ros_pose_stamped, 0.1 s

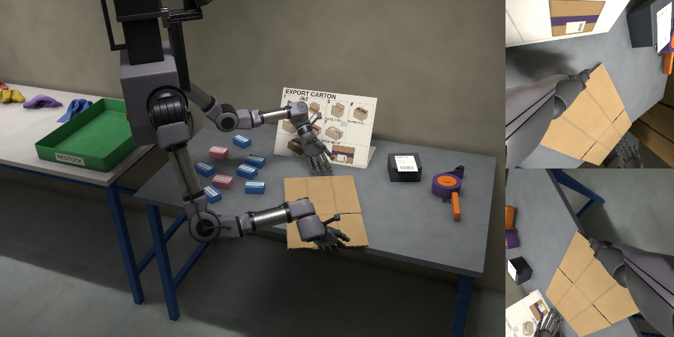R 523 -297 880, 38 92 -10, 30 -23 -93, 29, tips 55 104 74, 30 143 97, 5 153 102, -20 145 98, -44 120 88. L 612 90 889, -6 -99 -11, -37 -8 92, 29, tips 55 -104 74, 30 -141 100, 5 -154 102, -20 -143 100, -44 -122 85. Base. Camera 37 -1691 2043, 14 83 -54, 98 -20 -7
right_pose: {position: {x: 0.5229, y: -0.2966, z: 0.8803}, orientation: {x: -0.743, y: 0.010, z: -0.249, w: 0.621}}
right_gripper: {position: 0.0292}
right_thumb: {thumb_x: 0.0553, thumb_y: 0.1039, thumb_z: 0.0741}
right_index: {index_x: 0.0303, index_y: 0.1432, index_z: 0.0970}
right_middle: {middle_x: 0.0050, middle_y: 0.1530, middle_z: 0.1020}
right_ring: {ring_x: -0.0201, ring_y: 0.1448, ring_z: 0.0976}
right_little: {little_x: -0.0439, little_y: 0.1203, little_z: 0.0878}
left_pose: {position: {x: 0.6125, y: 0.0901, z: 0.8894}, orientation: {x: 0.727, y: -0.162, z: 0.104, w: 0.659}}
left_gripper: {position: 0.0288}
left_thumb: {thumb_x: 0.0554, thumb_y: -0.1037, thumb_z: 0.0741}
left_index: {index_x: 0.0300, index_y: -0.1413, index_z: 0.0996}
left_middle: {middle_x: 0.0050, middle_y: -0.1537, middle_z: 0.1019}
left_ring: {ring_x: -0.0199, ring_y: -0.1429, ring_z: 0.1001}
left_little: {little_x: -0.0442, little_y: -0.1217, little_z: 0.0850}
base: {forward: 0.0000, left: 0.0000, turn_left: 0.000}

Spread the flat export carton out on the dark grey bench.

right_pose: {position: {x: 0.5248, y: -0.2865, z: 0.8835}, orientation: {x: -0.744, y: 0.010, z: -0.249, w: 0.620}}
right_gripper: {position: 0.0291}
right_index: {index_x: 0.0302, index_y: 0.1433, index_z: 0.0969}
right_middle: {middle_x: 0.0050, middle_y: 0.1525, middle_z: 0.1023}
right_ring: {ring_x: -0.0200, ring_y: 0.1448, ring_z: 0.0976}
right_little: {little_x: -0.0439, little_y: 0.1193, little_z: 0.0878}
left_pose: {position: {x: 0.6099, y: 0.0794, z: 0.8919}, orientation: {x: 0.727, y: -0.161, z: 0.104, w: 0.660}}
left_gripper: {position: 0.0286}
left_index: {index_x: 0.0301, index_y: -0.1436, index_z: 0.0963}
left_middle: {middle_x: 0.0050, middle_y: -0.1526, middle_z: 0.1020}
left_ring: {ring_x: -0.0200, ring_y: -0.1454, ring_z: 0.0965}
left_little: {little_x: -0.0444, little_y: -0.1216, little_z: 0.0850}
